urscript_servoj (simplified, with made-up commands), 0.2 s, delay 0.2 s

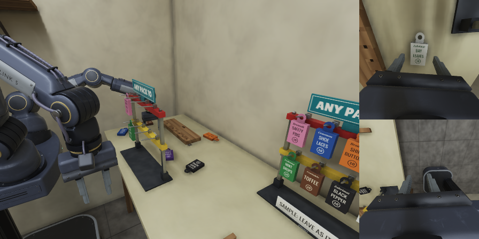R joints 22 6 -27 102 -12 58 -136, 292 -510 224, 0 0 -100, -100 -5 0, 40. L joints -8 76 3 40 -24 69 -77, 661 89 59, -1 0 -100, -100 10 1, 76. Torso joints 512. Base. Camera 300 -921 559, 45 81 -38, 87 -49 -2
right: servoj([0.3809, 0.1119, -0.4663, 1.7765, -0.2089, 1.0088, -2.3749])
right: rq_move(162)
left: servoj([-0.1441, 1.3306, 0.0552, 0.6972, -0.4276, 1.2078, -1.3366])
left: rq_move(78)
set_torso([0.512])
set_base([0.000, 0.000, 0.0000])

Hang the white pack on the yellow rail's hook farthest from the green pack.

left: servoj([-0.1307, 1.3951, 0.0508, 0.6640, -0.4319, 1.1716, -1.3405])
set_base([0.000, 0.000, -0.0001])
